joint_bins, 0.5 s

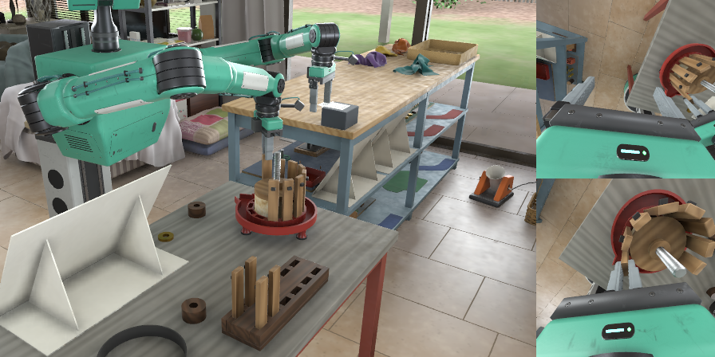R joints 109 -2 -106 91 -70 73 39, 492 141 201, 0 1 -100, 74 -67 -1, 11. L joints 97 62 -79 102 97 -106 41, 559 377 304, 0 -1 -100, 0 -100 1, 110. Torso joints 581. Base. Camera 1111 -1149 768, -39 82 -41, 90 44 2

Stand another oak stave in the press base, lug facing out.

123 127 124 129 123 123 130 0 128 128 128 128 128 128 128 255 128 128 128 128
